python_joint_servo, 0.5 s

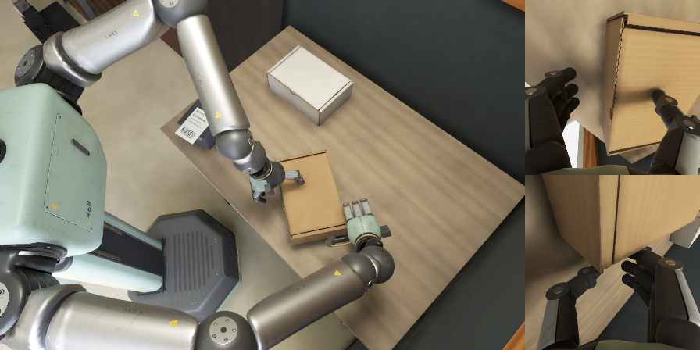R joints 88 22 -121 52 -21 42 50, 730 -76 59, 12 67 -73, -17 74 65, 24, tips 0 -22 145, 23 21 147, 0 20 147, -23 20 147. L joints 112 7 -126 104 -55 0 7, 529 30 81, 23 2 -97, 97 5 24, 101, tips 0 64 143, 23 -55 147, 0 -55 147, -23 -55 147. Torso joints 735. Base. Camera 534 -319 967, -5 41 -91, 99 -13 -11
right.servo_j([1.531, 0.376, -2.107, 0.911, -0.373, 0.730, 0.869])
right.gripper.move(0.024)
right.move_thumb(0.000, -0.022, 0.145)
right.move_index(0.023, 0.021, 0.147)
right.move_middle(0.000, 0.020, 0.147)
right.move_ring(-0.023, 0.020, 0.147)
left.servo_j([1.950, 0.126, -2.200, 1.819, -0.965, -0.006, 0.127])
left.gripper.move(0.101)
left.move_thumb(0.000, 0.064, 0.143)
left.move_index(0.023, -0.055, 0.147)
left.move_middle(0.000, -0.055, 0.147)
left.move_ring(-0.023, -0.055, 0.147)
torso.move(0.735)
base.move(0.000, 0.000, 0.000)

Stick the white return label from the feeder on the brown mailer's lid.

right.servo_j([1.631, 0.399, -2.119, 0.903, -0.431, 0.813, 0.875])
right.gripper.move(0.037)
right.move_thumb(0.000, -0.028, 0.145)
right.move_index(0.023, 0.027, 0.147)
right.move_middle(0.000, 0.027, 0.147)
right.move_ring(-0.023, 0.026, 0.147)
left.servo_j([2.098, 0.176, -2.129, 1.906, -1.025, 0.115, 0.160])
left.gripper.move(0.071)
left.move_thumb(0.000, 0.047, 0.145)
left.move_index(0.023, -0.039, 0.147)
left.move_middle(0.000, -0.041, 0.147)
left.move_ring(-0.023, -0.041, 0.147)
torso.move(0.734)
